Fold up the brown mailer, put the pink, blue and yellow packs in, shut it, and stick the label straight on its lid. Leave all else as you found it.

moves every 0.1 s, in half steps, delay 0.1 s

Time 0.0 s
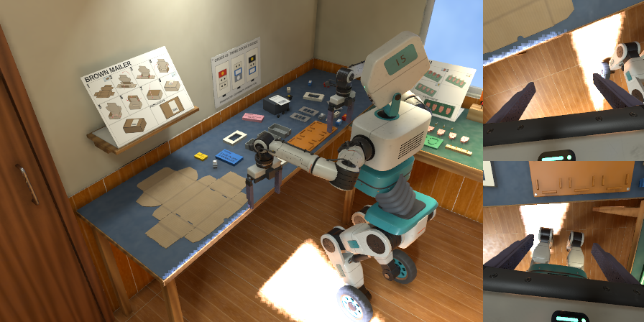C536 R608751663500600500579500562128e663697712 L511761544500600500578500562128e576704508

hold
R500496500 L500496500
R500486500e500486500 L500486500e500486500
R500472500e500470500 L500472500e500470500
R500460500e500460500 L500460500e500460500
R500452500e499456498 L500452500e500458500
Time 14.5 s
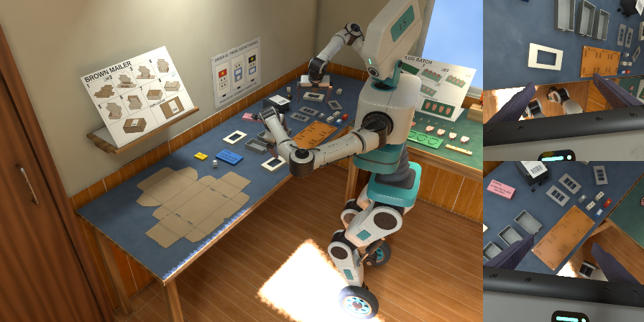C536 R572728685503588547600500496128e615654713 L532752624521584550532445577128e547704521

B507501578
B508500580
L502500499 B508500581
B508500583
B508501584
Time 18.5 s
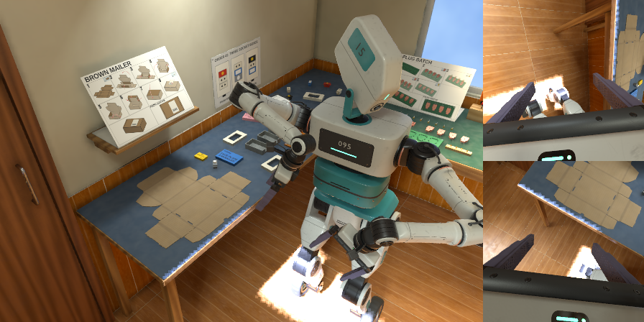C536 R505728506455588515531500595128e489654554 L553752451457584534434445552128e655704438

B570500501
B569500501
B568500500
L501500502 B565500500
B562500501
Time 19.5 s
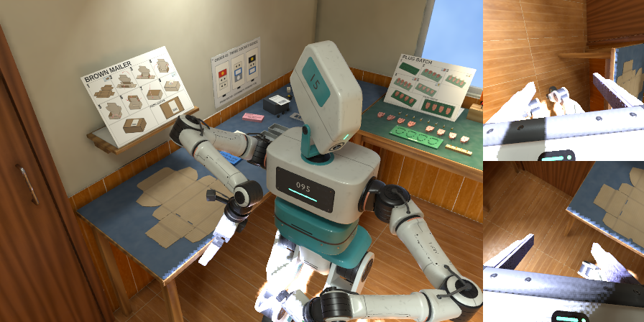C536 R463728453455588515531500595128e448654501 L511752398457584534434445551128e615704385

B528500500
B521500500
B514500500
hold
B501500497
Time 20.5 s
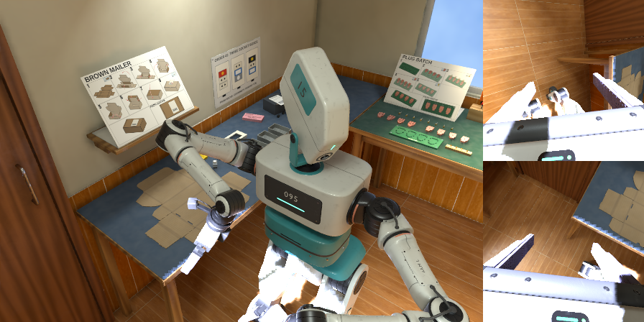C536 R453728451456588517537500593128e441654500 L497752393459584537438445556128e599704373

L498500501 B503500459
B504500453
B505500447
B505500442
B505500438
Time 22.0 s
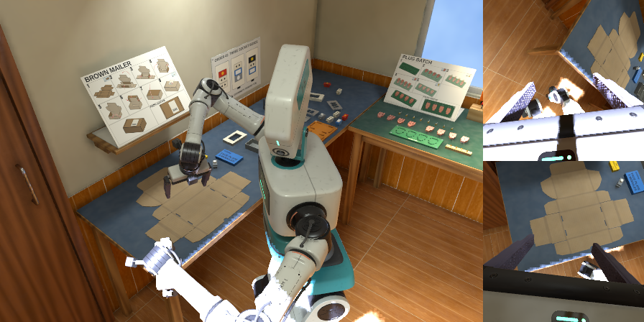C536 R440728531481588543592500540128e466654575 L431752459497584555495445584128e488704373

B507500419
B506500421
B506499423
B506499425
B506500428
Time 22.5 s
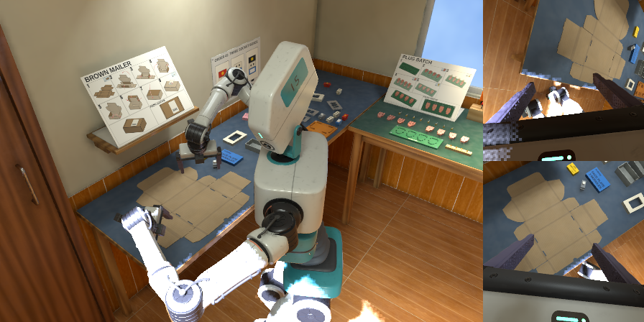C536 R453728561495588547599500510128e490654595 L421752495514584553521445581128e450704395

R499500498 B505500431
B505500436
B505500441
B504500445
L499500498 B504500450
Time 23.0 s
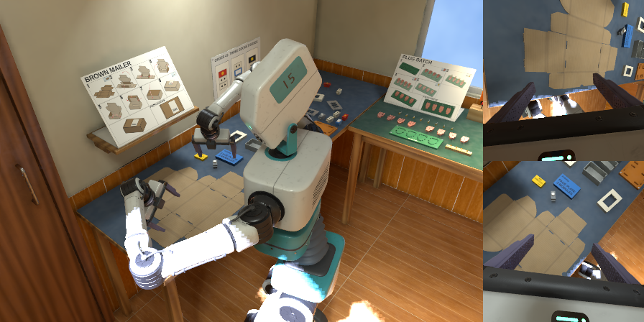C536 R467728579506588547599500488128e509654603 L422752522525584548538445575128e430704416

B504500456
B503499462
B502499469
R500500500 B502500475
L499500498 B502500481
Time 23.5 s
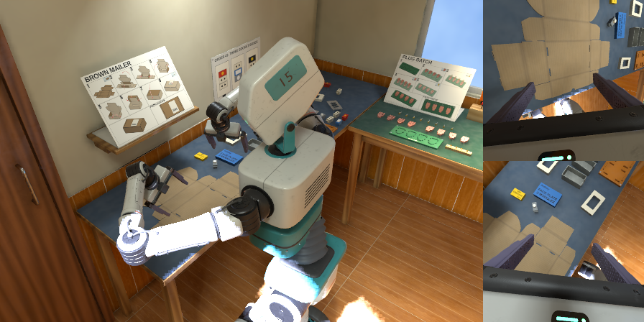C536 R479728590513588545596500473128e525654607 L426752540532584544549446568128e417704435

R498500499 B501500488
L499500498 B500500495
hold
R499500498
hold
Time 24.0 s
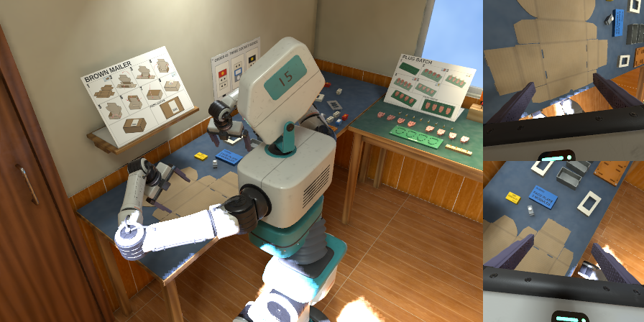C536 R481728592514588545595500470128e529654608 L427752543533584543551445567128e414704440

hold
hold
R498520486495504504491 L504514513500500500488
R495546470490510507474 L509532531500502500464
R493570456485514511500 L512548546502504499500
R490586447481516514460 L516558558502502499460
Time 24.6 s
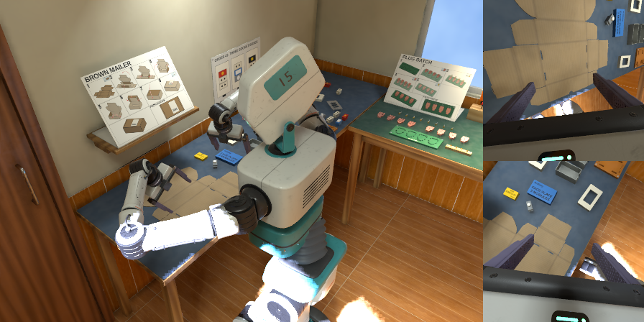C536 R480735587513591540594502465122e526658609 L428756548534584543552445566128e414707446

R488594441480520517473 L519564563501502498460
R489596436478520517477e475544508 L517564564502504499460
R488596435478520517500e477544507 L517564562504504499466
R489596436478520517483e478550509 L516560558504502499476
R488594439478518517500e480554508 L512548546
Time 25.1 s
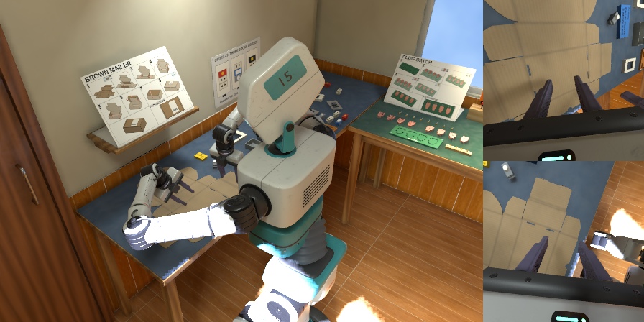C536 R477761570504598520585508447056e519671611 L433774565537582543553443563036e415716462

R489586443477518515493 L507532531
R492566454483514512500 L505516515
R493544469488510510500
R495522485
R499508496
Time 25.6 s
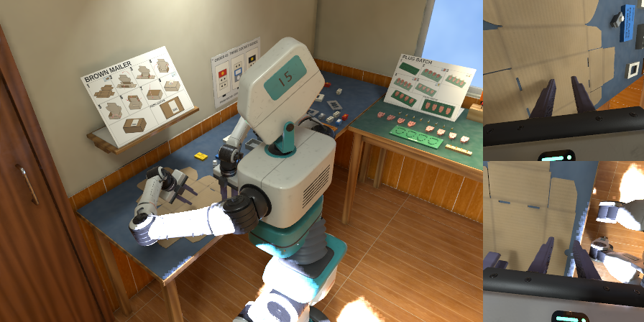C536 R475780558495600505576508435042e515682612 L435780571537582544553443563035e416718466

R500500500 L500500500500502500500
hold
hold
L500518500500500500481
R500504500 L501538502500498500465
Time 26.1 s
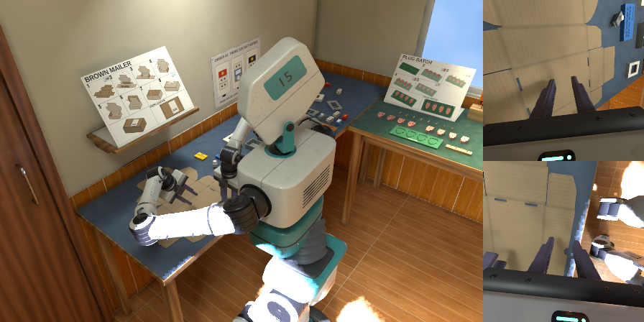C536 R474780558494600505576508435042e515682612 L435780571537582543553443562035e416719467

R499522502 L501546502
R501538502 L501542502
R501542502 L502536499
R501540502 L501532498
R501532502 L503534497
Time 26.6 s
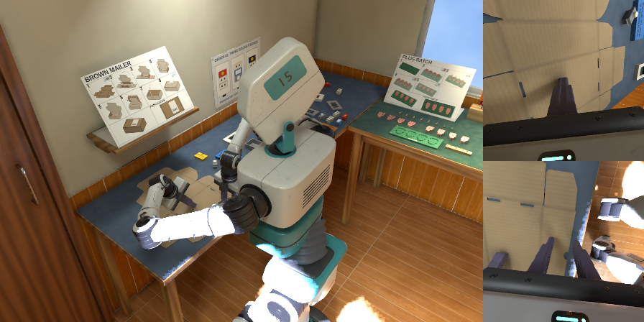C536 R474788558494600505576508435042e513687612 L435790571537582544553442562000e417724467

R497524503 L505542494
R492514507 L505544494
R485510513
R480510517
R477508522
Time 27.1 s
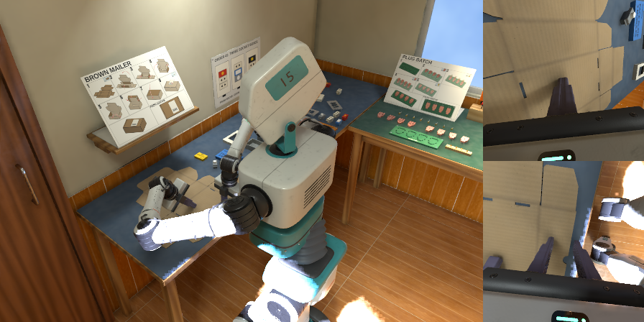C536 R474791558496600504576506436044e513689612 L435790571537581546553441561000e418724467

R479504519
R484498515
R485494513504500505500e499484498
R485488513
R485486513
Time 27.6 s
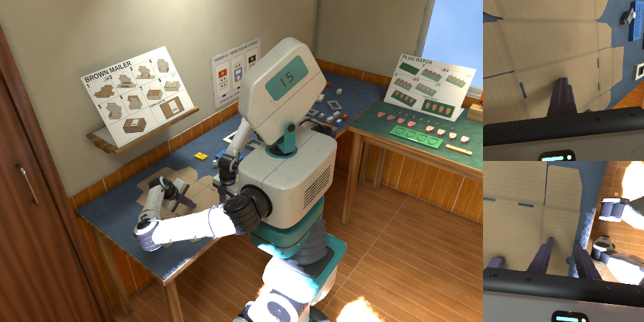C536 R473791560496600504576506436044e514689612 L435790571537581546552441561000e418724467

R485486513
R484486515
R484486515
R481486514
R481484514
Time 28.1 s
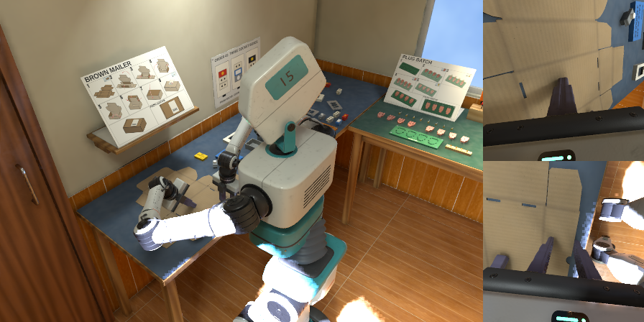C536 R473788560495600504577506436044e514686612 L435790571537581546552441561000e418724467

R479482515
R476480518
R470476524
R461474531500502506500
R500504500499500498500 L497504503500500500510
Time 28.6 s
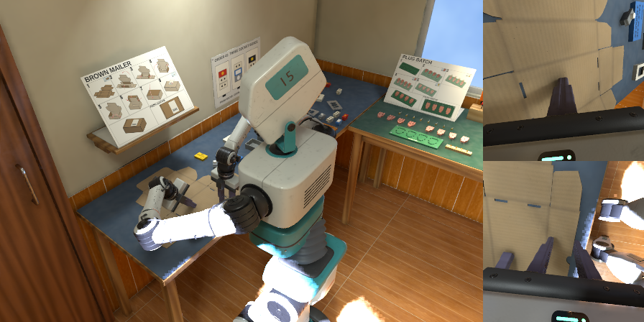C536 R471783562496600504577506436043e516684613 L435790571537581546552441561000e418724467

R524518482 L497504503500500500505
L497506503
hold
hold
hold
